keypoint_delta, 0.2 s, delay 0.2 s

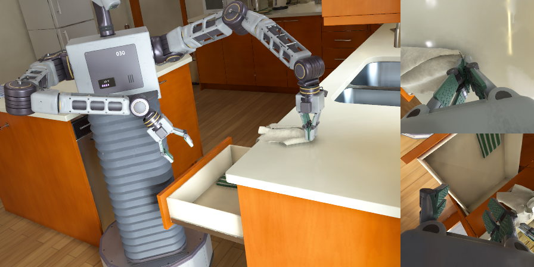R -171 640 1364, 50 87 4, 86 -50 13, 84. L 300 599 1271, -1 100 0, 83 1 -56, 2. Camera 1546, -6 39 92, 99 14 0

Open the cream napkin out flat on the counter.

R532524503580472506528441495 L500500500504499497496499502
